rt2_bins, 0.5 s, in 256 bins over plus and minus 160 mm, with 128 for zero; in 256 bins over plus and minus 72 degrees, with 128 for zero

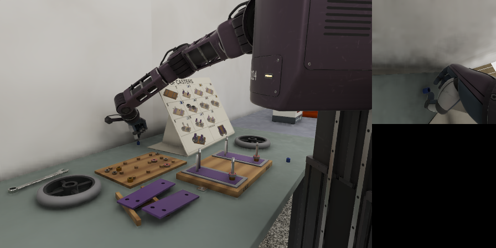R 367 -628 21, -27 -7 -96, -7 -99 9, 11, tips 15 22 91, 15 56 92, 5 37 62, -8 34 55, -18 33 50. Base. Camera 298 414 307, -12 -97 -21, -99 12 1

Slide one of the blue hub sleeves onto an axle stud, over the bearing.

0 126 126 115 128 128 128 220 128 128 128 128 128 128 128 128 128 128 128 128 128 128 128 128 128 128
